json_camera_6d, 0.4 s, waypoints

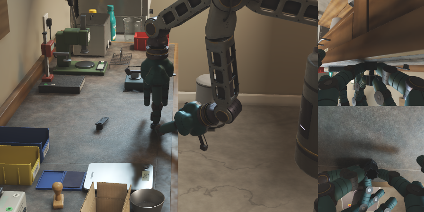R -10 28 2088, -1 92 40, -3 -40 92, 28, tips 0 -29 231, 37 124 232, 0 26 234, -37 124 232. L 22 84 2073, -61 21 76, -72 25 -65, 19, tips 0 25 230, 37 -125 232, 0 -22 234, -37 -124 232. Camera 910, 2 -92 -39
{"right": {"position": [-0.010, 0.028, 2.088], "rotation": [-1.000, -0.003, -0.029, -0.025, -0.395, 0.918], "gripper": 0.028, "thumb": [0.000, -0.029, 0.231], "index": [0.037, 0.124, 0.232], "middle": [0.000, 0.026, 0.234], "ring": [-0.037, 0.124, 0.232]}, "left": {"position": [0.022, 0.084, 2.073], "rotation": [0.322, 0.947, 0.000, -0.721, 0.245, -0.648], "gripper": 0.019, "thumb": [0.000, 0.025, 0.230], "index": [0.037, -0.125, 0.232], "middle": [0.000, -0.022, 0.234], "ring": [-0.037, -0.124, 0.232]}}

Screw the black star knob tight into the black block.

{"right": {"position": [-0.013, 0.029, 2.088], "rotation": [-0.917, -0.177, 0.358, 0.399, -0.353, 0.846], "gripper": 0.013, "thumb": [0.000, -0.021, 0.229], "index": [0.037, 0.124, 0.232], "middle": [0.000, 0.014, 0.230], "ring": [-0.037, 0.124, 0.232]}, "left": {"position": [0.023, 0.085, 2.074], "rotation": [0.322, 0.947, -0.004, -0.724, 0.244, -0.645], "gripper": 0.004, "thumb": [0.000, 0.008, 0.224], "index": [0.037, -0.124, 0.233], "middle": [0.000, 0.004, 0.223], "ring": [-0.037, -0.124, 0.232]}}
